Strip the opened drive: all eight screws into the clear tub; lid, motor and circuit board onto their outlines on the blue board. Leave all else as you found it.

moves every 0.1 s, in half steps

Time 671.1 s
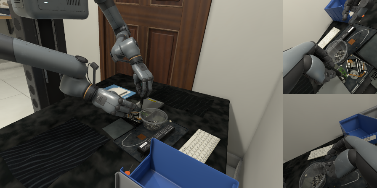C526 R500581386572550548556500417008t516529623i525564625m506544575r487540567e384511354 L510585424506600501431504572007t516466623i524443624m506441624r486457556e477532532

L500504497501426499500
L500498497501436499500
L501492499503450497500
L501484501500470497500
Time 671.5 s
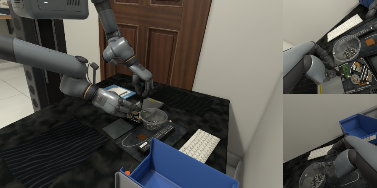C526 R500581386572550548556500417008t516529623i525564625m506544575r487540567e384511354 L511584423506600504407504536007t516466623i524443624m506441624r486457556e467540520

L501482504
L501488504
hold
hold
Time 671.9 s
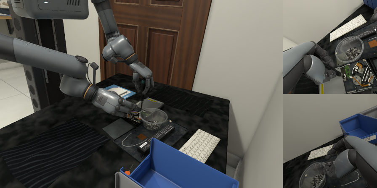C526 R500581386572550548556500417008t516529623i525564625m506544575r487540567e384511354 L511582424506600504406504535007t516466623i524443624m506441624r486457556e466540520

hold
hold
hold
hold
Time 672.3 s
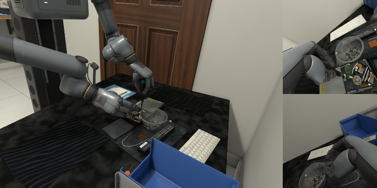C526 R500581386572550548556500417008t516529623i525564625m506544575r487540567e384511354 L511582424506600504406504535007t516466623i524443624m506441624r486457556e466540520

hold
L500500500503546503500e536478541
L500500500503590506500
L503500503500608506500e586430581
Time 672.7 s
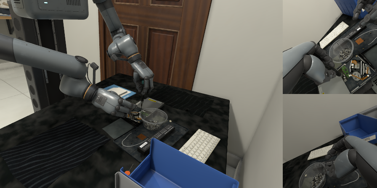C526 R500581386572550548556500417008t516529623i525564625m506544575r487540567e384511354 L511582424506600503429502571007t516466623i524443624m506441624r486457556e473536527

L504500504497610506500
L506498503497602506500
L510496501497596506500
L507498501497588506500
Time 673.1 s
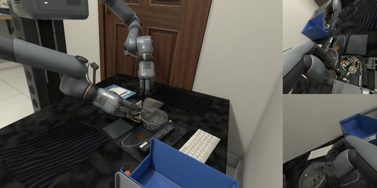C526 R500581386572550548556500417008t516529623i525564625m506544575r487540567e384511354 L512583425504600500489501599007t516466623i524443624m506441624r486457556e494516536

L500498497496584504500
L494498494496584504500
L493498496497584503500
L494498497497588503500
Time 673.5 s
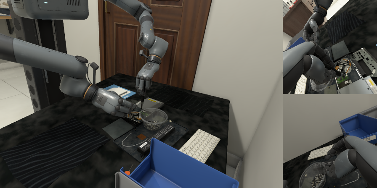C526 R500581386572550548556500417008t516529623i525564625m506544575r487540567e384511354 L511584424501600496556502583007t516466623i524443624m506441624r486457556e507502527

L499498501497598506500
L504500504496606507500
L506500503496610507500
L506500500496610504500
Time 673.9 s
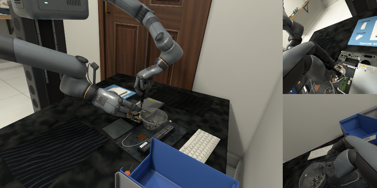C526 R500581386572550548556500417008t516529623i525564625m506544575r487540567e384511354 L512584425495600495598506520007t516466623i524443624m506441624r486457556e510505508

L504500499497610503500
L504500499497610503500e491490390
L503500497499608501500
L500500497497608500500
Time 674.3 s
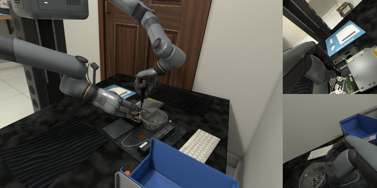C526 R500581386572550548556500417008t516529623i525564625m506544575r487540567e384511354 L513585425491600499581507442007t516466623i524443624m506441624r486457556e508504486

L499502499496608499500e488488444
L499502499497602497500
R500500503 L499502499499576496500e501478479
L497502500499546496500e507476487
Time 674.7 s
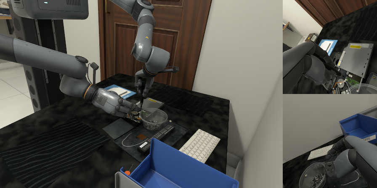C526 R500581386572550548556500417008t516529623i525564625m506544575r487540567e384511354 L513585425493600502530504405007t516466623i524443624m506441624r486457556e507500477

L499502501
R499500499 L500504500500506500500
hold
hold
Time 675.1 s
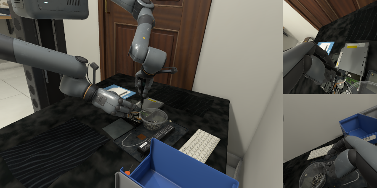C526 R500581386572550548556500417008t516529623i525564625m506544575r487540567e384511354 L513586425493600502525504403007t516466623i524443624m506441624r486457556e507499476

hold
L497496500
L497494500
L500498500
L500504500
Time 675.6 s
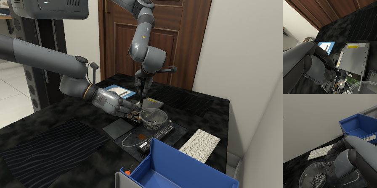C526 R500581386572550548556500417008t516529623i525564625m506544575r487540567e384511354 L512585425493600502525504403007t516466623i524443624m506441624r486457556e507499477

hold
hold
hold
L500496500
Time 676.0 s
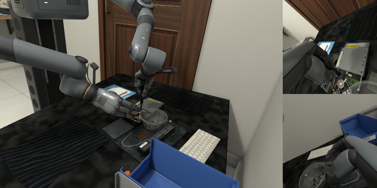C526 R500581386572550548556500417008t516529623i525564625m506544575r487540567e384511354 L512586425493600502525504403007t516466623i524443624m506441624r486457556e507499476

L501494499
L501498499
L500504500
hold
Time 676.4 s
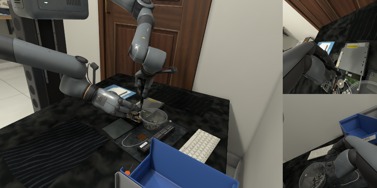C526 R500581386572550548556500417008t516529623i525564625m506544575r487540567e384511354 L512586425493600502525504403007t516466623i524443624m506441624r486457556e507499476

hold
hold
L500496500
L500494500
L500498500
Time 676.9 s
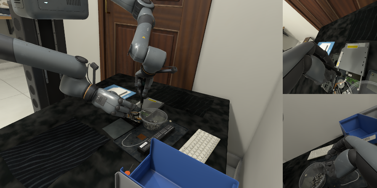C526 R500581386572550548556500417008t516529623i525564625m506544575r487540567e384511354 L513585425493600502525504403007t516466623i524443624m506441624r486457556e507499476

L500504500
hold
hold
hold
L500496503
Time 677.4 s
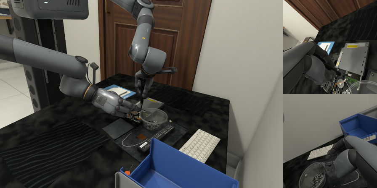C526 R500581386572550548556500417008t516529623i525564625m506544575r487540567e384511354 L513586425493600502525504403007t516466623i524443624m506441624r486457556e507499476

L500494503
L500498500
L500504500
L500504500
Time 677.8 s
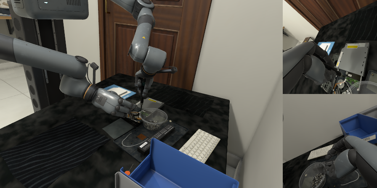C526 R500581386572550548556500417008t516529623i525564625m506544575r487540567e384511354 L513586425493600502525504403007t516466623i524443624m506441624r486457556e507499476

hold
hold
L500496500
L499494499
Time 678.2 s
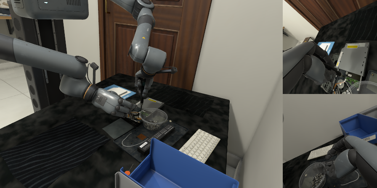C526 R500581386572550548556500417008t516529623i525564625m506544575r487540567e384511354 L513585425493600502525504403007t516466623i524443624m506441624r486457556e507499476

L500498500
L500502500
L500504500
hold
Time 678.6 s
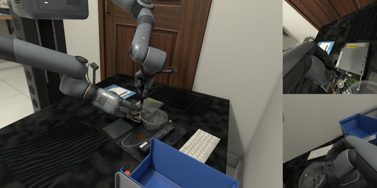C526 R500581386572550548556500417008t516529623i525564625m506544575r487540567e384511354 L513586425493600502525504403007t516466623i524443624m506441624r486457556e507499476

hold
hold
L499502501500480500500
L500504503500458500500
L501504504500440500500e504504516
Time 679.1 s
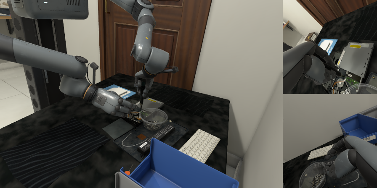C526 R500581386572550548556500417008t516529623i525564625m506544575r487540567e384511354 L512586425493600502535504406007t516466623i524443624m506441624r486457556e507500477

L499504504500428500500
L499504504500422500500
L499504504500420500500
L499504504500418500500
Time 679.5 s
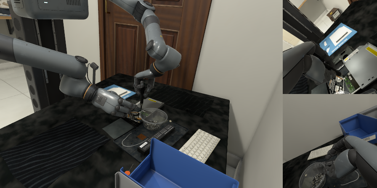C526 R500581386572550548556500417008t516529623i525564625m506544575r487540567e384511354 L512586426494600498582504443007t516466623i524443624m506441624r486457556e509501485

L499504504500420500500e513502564
L497504503500420500500
L499504501500420500500
L497504503500420500500
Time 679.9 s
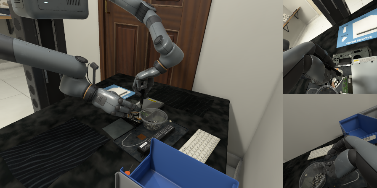C526 R500581386572550548556500417008t516529623i525564625m506544575r487540567e384511354 L512586426496600495600503492007t516466623i524443624m506441624r486457556e511502500

L496504501500420500500e501498579
L496504501500420500500
L496504501499420501500
L496504499499420499500
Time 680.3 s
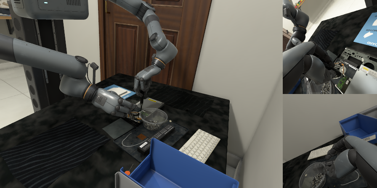C526 R500581386572550548556500417008t516529623i525564625m506544575r487540567e384511354 L511586426500600494583503556007t516466623i524443624m506441624r486457556e511501517

L496504499499424499500
L496504499500430500500
R501500499 L497506500500438500500
L499506499499446499500
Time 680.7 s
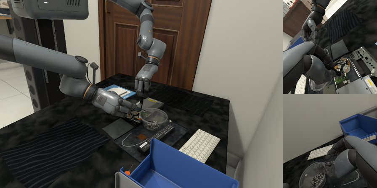C526 R500581386572550548556500417008t516529623i525564625m506544575r487540567e384511354 L510586425504600495544503590007t516466623i524443624m506441624r486457556e508499527

L499504499499448499500
L500504500500444500500
L500504500499438499500
L500506500499432499500
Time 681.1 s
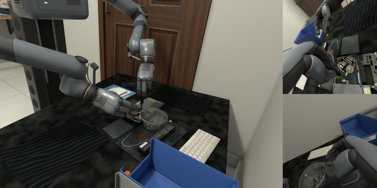C526 R500581386572550548556500417008t516529623i525564625m506544575r487540567e384511354 L510585425505600497503503600007t516466623i524443624m506441624r486457556e500508535

L500504500499424499500
R500500500 L499504499500420497500
L500506497500418497500
L500506497500418497500
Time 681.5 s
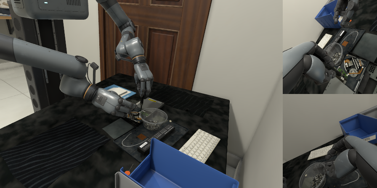C526 R500581386572550548556500417008t516529623i525564625m506544575r487540567e384511354 L510585424506600499448504585007t516466623i524443624m506441624r486457556e482527534

L500504497501420499500
L500504497501420499500
L500506497503420497500
L500506497503420497500
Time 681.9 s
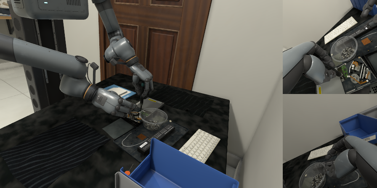C526 R500581386572550548556500417008t516529623i525564625m506544575r487540567e384511354 L511585423505600504409504540007t516466623i524443624m506441624r486457556e468540521

L500504497501422499500e461524420
L501498499501434499500
L503492500501450499500
L501484501501470499500
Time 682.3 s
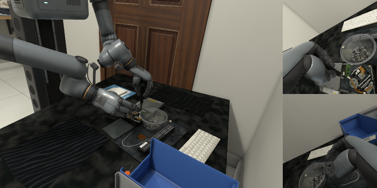C526 R500581386572550548556500417008t516529623i525564625m506544575r487540567e384511354 L511584423503600506400504493007t516466623i524443624m506441624r486457556e461543506

L501482504
L503488506
hold
hold
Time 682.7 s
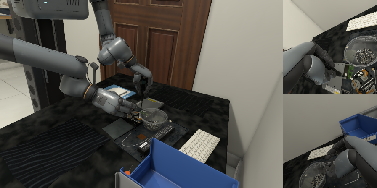C526 R500581386572550548556500417008t516529623i525564625m506544575r487540567e384511354 L512582424503600507401504488007t516466623i524443624m506441624r486457556e461543505

hold
hold
hold
hold
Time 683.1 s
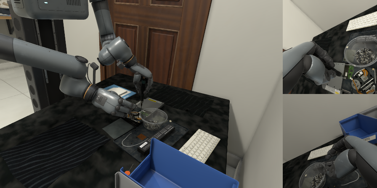C526 R500581386572550548556500417008t516529623i525564625m506544575r487540567e384511354 L512582424503600507401504488007t516466623i524443624m506441624r486457556e461543505

hold
L499500499499546501500
L497500500499592504500e542482597
L497500503500610506500
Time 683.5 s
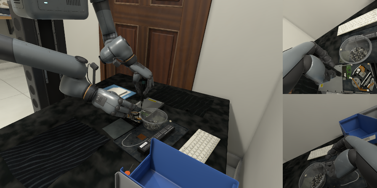C526 R500581386572550548556500417008t516529623i525564625m506544575r487540567e384511354 L511582424504600506402503521007t516466623i524443624m506441624r486457556e465542515

L499500501500610506500e569450598
L501500501497610506500
L504498501497610506500
L506498503497606506500
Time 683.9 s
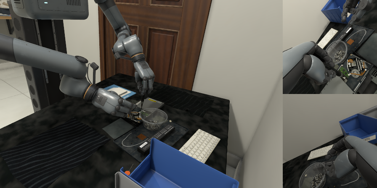C526 R500581386572550548556500417008t516529623i525564625m506544575r487540567e384511354 L511583424505600503449500586007t516466623i524443624m506441624r486457556e481529533

L507498504496600504500e605392522
L506498503494592506500e600392498
L500498497496586504500
L494498494496584504500
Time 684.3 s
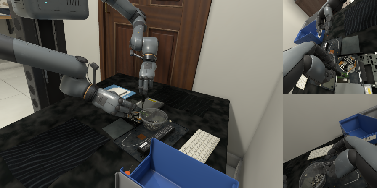C526 R500581386572550548556500417008t516529623i525564625m506544575r487540567e384511354 L511583424503600498518501598007t516466623i524443624m506441624r486457556e502508533

L493498496496586504500
L494498497497590506500
L499498501497600506500
L504498504496608504500
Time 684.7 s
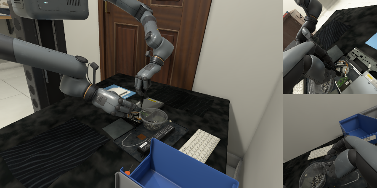C526 R500581386572550548556500417008t516529623i525564625m506544575r487540567e384511354 L511584425499600496576503565007t516466623i524443624m506441624r486457556e509504519

L506500503496610504500
L506500500497612506500
L504500499499612504500
L503500497497610503500e491490390
